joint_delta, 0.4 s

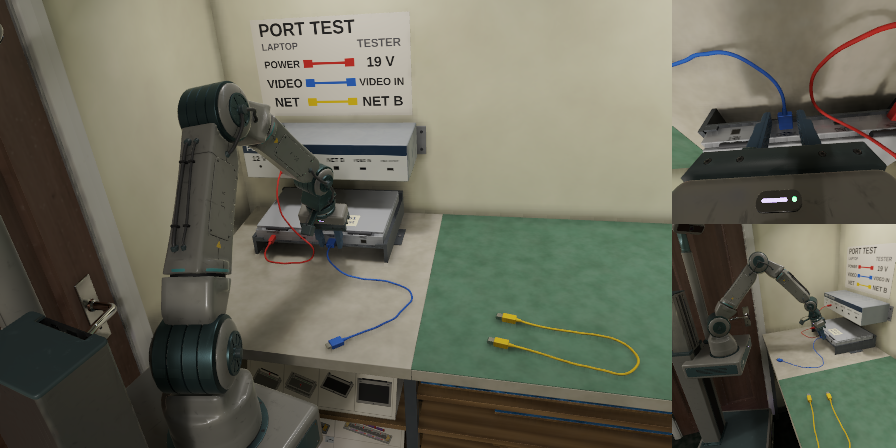R joints -23 37 -18 102 29 26 -27, 636 105 63, 31 8 -95, -23 97 1, 36. Torso joints 536. Camera -371 -529 781, 74 45 -49, 47 -88 -9

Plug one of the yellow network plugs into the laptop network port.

R494483493511493507505500
